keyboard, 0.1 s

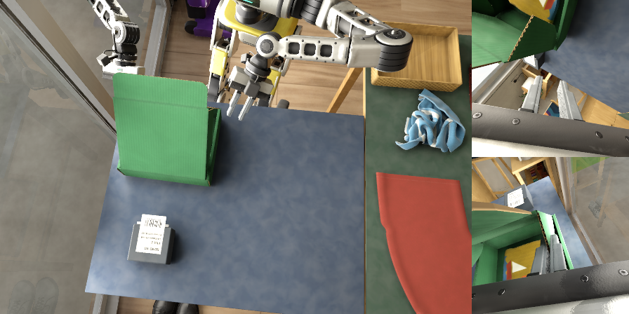R -346 1008 474, -15 56 -82, -97 9 23, 2. L -4 948 420, -41 68 -60, 91 37 -19, 25. Base. Camera 1220, 0 96 29, 100 0 0

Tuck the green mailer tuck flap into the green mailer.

R> x2 L> d1 r3 s1 i2 j3
